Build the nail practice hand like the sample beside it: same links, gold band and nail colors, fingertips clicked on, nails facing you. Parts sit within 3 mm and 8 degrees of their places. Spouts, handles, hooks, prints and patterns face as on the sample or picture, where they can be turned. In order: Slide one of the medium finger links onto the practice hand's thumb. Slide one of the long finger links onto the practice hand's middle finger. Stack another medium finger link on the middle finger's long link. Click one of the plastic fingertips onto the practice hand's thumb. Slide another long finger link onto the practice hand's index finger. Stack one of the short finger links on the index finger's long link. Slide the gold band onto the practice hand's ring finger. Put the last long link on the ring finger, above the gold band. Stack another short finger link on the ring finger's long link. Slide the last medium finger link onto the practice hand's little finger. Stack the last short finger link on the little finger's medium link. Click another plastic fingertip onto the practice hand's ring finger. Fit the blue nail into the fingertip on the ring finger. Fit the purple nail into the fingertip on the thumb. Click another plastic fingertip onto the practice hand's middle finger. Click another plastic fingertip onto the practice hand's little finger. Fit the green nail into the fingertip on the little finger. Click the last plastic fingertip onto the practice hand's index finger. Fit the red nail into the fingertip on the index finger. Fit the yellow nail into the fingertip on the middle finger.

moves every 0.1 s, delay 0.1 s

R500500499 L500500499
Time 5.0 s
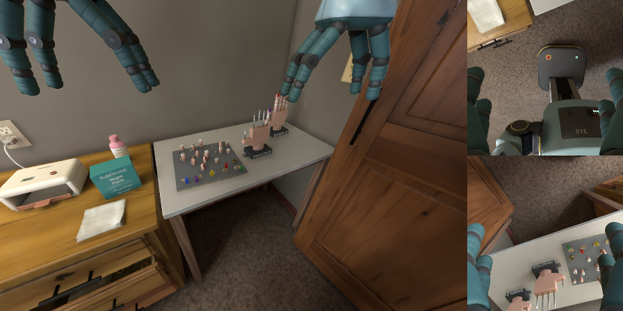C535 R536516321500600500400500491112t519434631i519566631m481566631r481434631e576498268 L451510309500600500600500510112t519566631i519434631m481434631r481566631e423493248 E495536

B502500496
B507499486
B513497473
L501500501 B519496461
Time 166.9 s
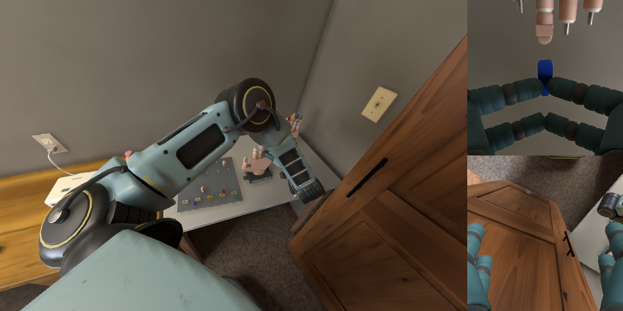C545 R588512269499600500423500563112t519434631i519566631m481566631r481434631e579495202 L534595366472498596404499472002t519509610i519491608m481494608r481506608e501538320 E539546

Lt500496497i500504497
hold
hold
L497500505
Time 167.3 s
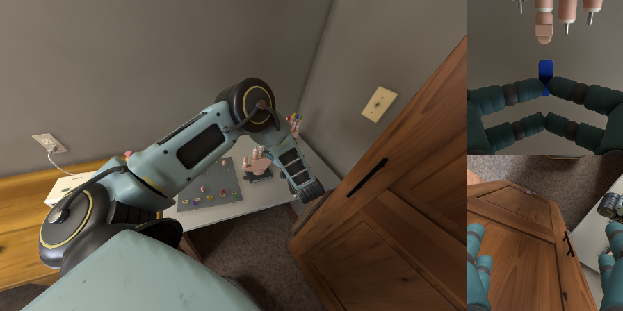C545 R588512269499600500423500563112t519434631i519566631m481566631r481434631e579495202 L534595366472498596404499472002t519509610i519491607m481494608r481506608e500538320 E539546

L496499510e494503507
L494499514t500495496i500504499e492504509
L494499515e491505510
L494499516e491504509
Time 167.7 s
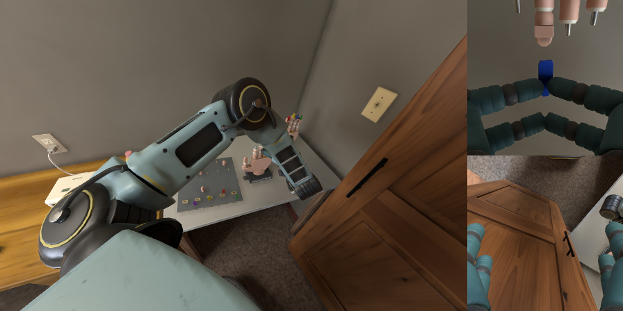C545 R588512269499600500423500563112t519434631i519566631m481566631r481434631e579495202 L533595369472498596404499472002t519509610i519491608m481494608r481506608e499538321 E539546

L494499516e492503508
L494499515e493503507
L495499513e493504507
L496499509e494502505
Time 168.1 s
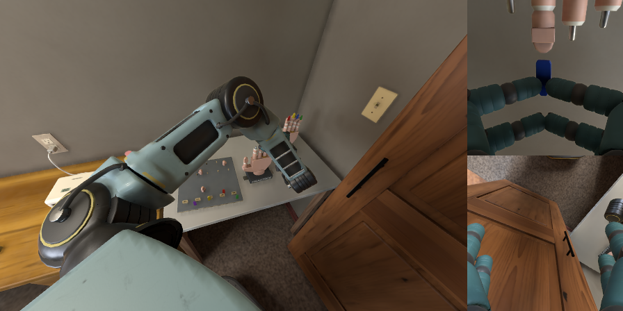C545 R588512269499600500423500563112t519434631i519566631m481566631r481434631e579495202 L531595375472497596404499472002t519508609i519489610m481494608r481506608e496539324 E539546

Lt500497498i500506495
hold
hold
hold
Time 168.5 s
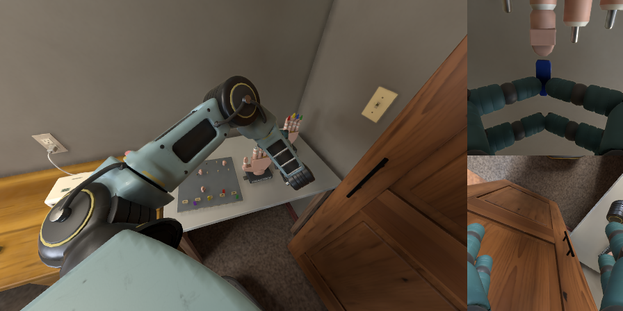C545 R588512269499600500423500563112t519434631i519566631m481566631r481434631e579495202 L531595376472498596404499472002t519508609i519489610m481494608r481506608e494540325 E539546

hold
L499504499
L500508499
L500511499
L500510499t500498499i500507494
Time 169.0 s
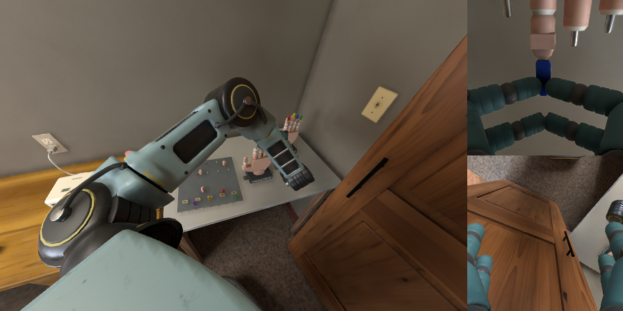C545 R588512269499600500423500563112t519434631i519566631m481566631r481434631e579495202 L531596376472498596404499472002t519508609i519489610m481494608r481506608e495541325 E539546

L499507499
hold
hold
hold
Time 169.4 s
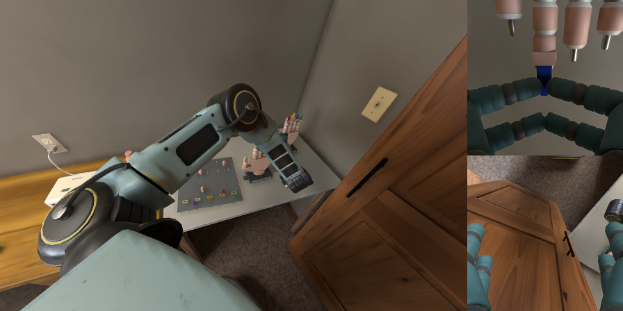C545 R588512269499600500423500563112t519434631i519566631m481566631r481434631e579495202 L531599376472497596404500472002t519509609i519490609m481494608r481506608e496543325 E539546

Li500504497
Lt500499500i500502499m500501500r500499500
Lt500501500i500499500m500499500r500501500
Lt500504500i500497500m500497500r500503500
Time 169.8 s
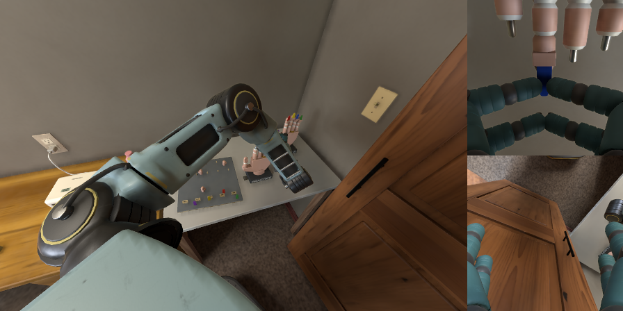C545 R588512269499600500423500563112t519434631i519566631m481566631r481434631e579495202 L531599376472498596404500472002t519509609i519490609m481494608r481506608e496543325 E539546

Lt500506500i500494500m500495500r500505500
L499499500t500506500i500495500m500493500r500507500
Lm500494501r500507501
Lm500495501
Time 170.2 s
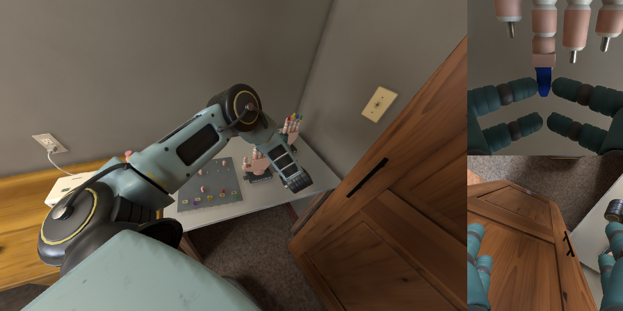C545 R588512269499600500423500563112t519434631i519566631m481566631r481434631e579495202 L531599376472498596404499472012t519514609i519486609m481489608r481511608e496543325 E539546

hold
hold
L500498495
L501496490
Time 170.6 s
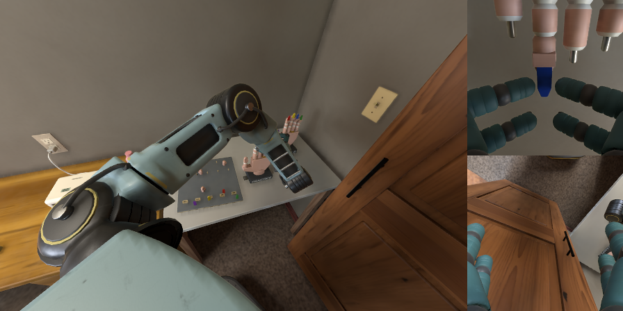C545 R588512269499600500423500563112t519434631i519566631m481566631r481434631e579495202 L531599376472498596404499472015t519516609i519484609m481485609r481515609e496543325 E539546

L504494482
L506492475
L506491474500500500500
L505492478
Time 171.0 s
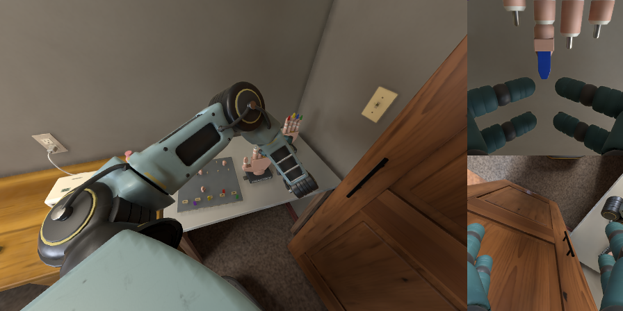C545 R588512269499600500423500563112t519434631i519566631m481566631r481434631e579495202 L533597370473498596404499473015t519516609i519484609m481485609r481515609e497542324 E539546

L503495486
hold
hold
hold
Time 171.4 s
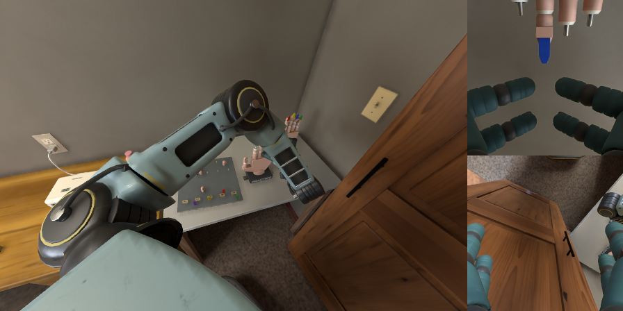C545 R588512269499600500423500563112t519434631i519566631m481566631r481434631e579495202 L534596366473498596404499473015t519516609i519484609m481485609r481515609e498540322 E539546

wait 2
Lt500502503i500498503m500498503r500502503
Lt500512513i500488513m500488513r500512513
Lt500529521i500470522m500469522r500531522
Lt500540519i500457520m500457520r500543520
Lt500538509i500461511m500461511r500539511
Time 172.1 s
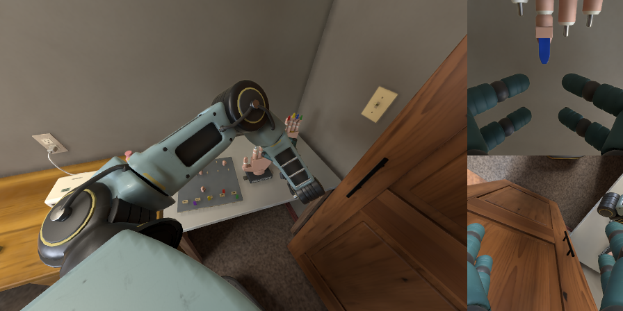C545 R588512269499600500423500563112t519434631i519566631m481566631r481434631e579495202 L534596366473498596404499473036t519527622i519474620m481475621r481525620e498540322 E539546

Li500476503m500477503r500524503
Lt500511499i500487499m500487499r500513499
hold
Lr500503499
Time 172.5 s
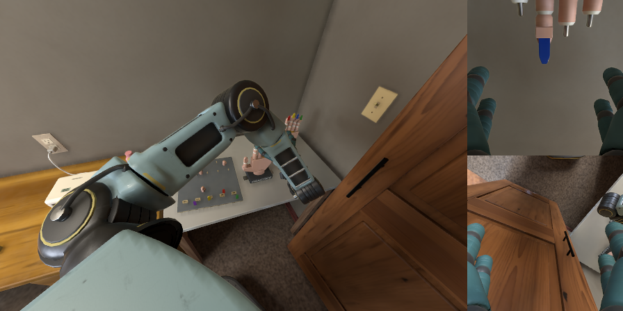C545 R588512269499600500423500563112t519434631i519566631m481566631r481434631e579495202 L534596366473498596404499473111t519564631i519437632m481437632r481563632e498540322 E539546

L499496500t500488500i500511500m500511500r500489500
L499489500t500488500i500512500m500512500
L499485500498498499500t500489499r500489499
L499483500495494498500t500490499i500509499m500509499r500491499
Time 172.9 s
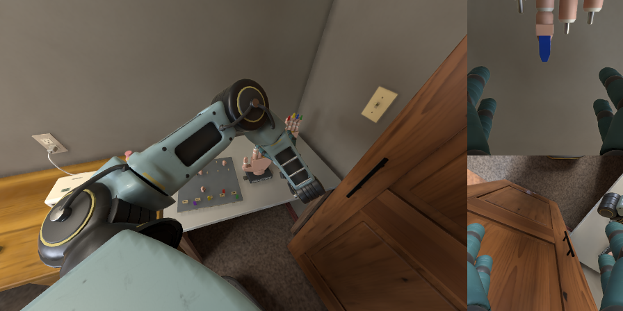C545 R588512269499600500423500563112t519434631i519566631m481566631r481434631e579495202 L534595366473498596404499473099t519557632i519442632m481442632r481558632e498539322 E539546

L499485502491490497500t500489499i500510499m500510499r500490499
L499489503488486495500t500488500i500510499m500510499r500489500
L499491504487484494500t500487500i500511500m500511500r500488500
L499493504486483493500t500487500i500512500m500512500r500488500
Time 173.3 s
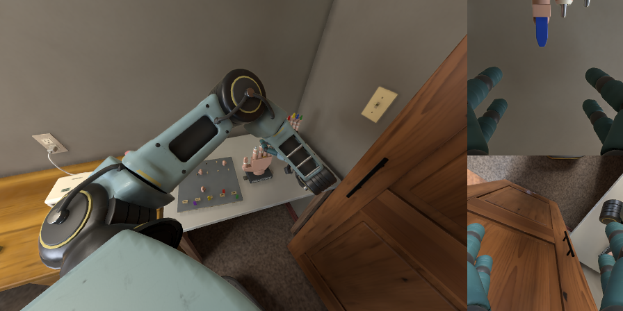C545 R588512269499600500423500563112t519434631i519566631m481566631r481434631e579495202 L534590366463508593407500463075t519544631i519453631m481453631r481547631e496536323 E539546

L499493505486483493500t500488500i500513500m500512500r500488500
L498494505487484492500t500488500i500512500m500512500r500488500
L497494505488484491500t500488500i500512500m500512500r500488500
L497495505488484490500t500488500i500512500m500512500r500488500
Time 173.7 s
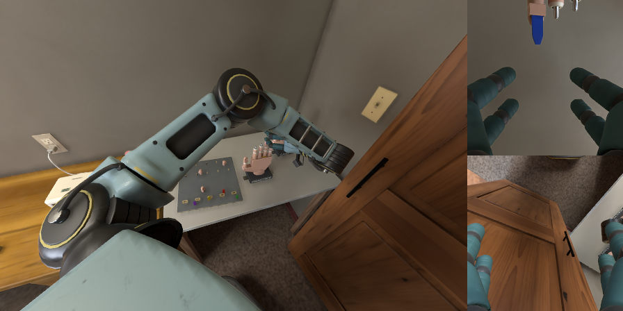C545 R588512269499600500423500563112t519434631i519566631m481566631r481434631e579495202 L534588368446526580417499445047t519529631i519466631m481465631r481534631e496537323 E539546

L496496505488483490500t500489500i500512500m500512500r500488500
L496496506489483489500t500495500i500512500m500513500r500488500
L496496506489483489500t500496500i500507500m500508500r500495500
L495497506490484488500t500498500i500505500m500506500r500495500
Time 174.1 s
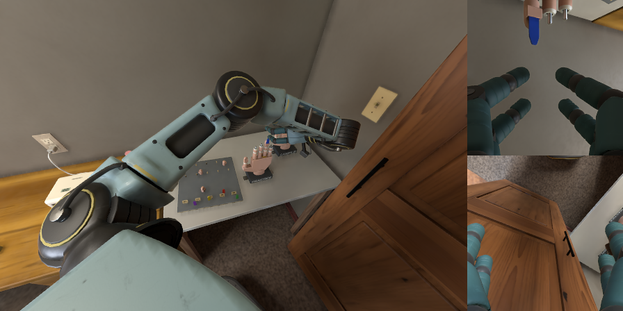C545 R588512269499600500423500563112t519434631i519566631m481566631r481434631e579495202 L533587369436544563430499429021t519517631i519479631m481479631r481521631e496538324 E539546

L495498506491484487500t500497500i500504499m500504499r500496499
L494499506492483487500t500491497i500513495m500513495r500486495
L494499506492483487500t500497499i500505498m500505498r500495498
L494500506493483486500t500501501i500500501m500499501r500500501
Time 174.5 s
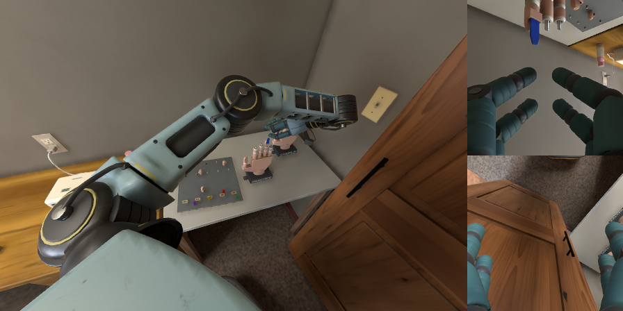C545 R588512269499600500423500563112t519434631i519566631m481566631r481434631e579495202 L532587371433560544445500416011t519513631i519486630m481486630r481514630e496540324 E539546

L494500505493484486500
L494501504494484485500m500496502
L494501504495483485500
L494501504496483485500t500501500
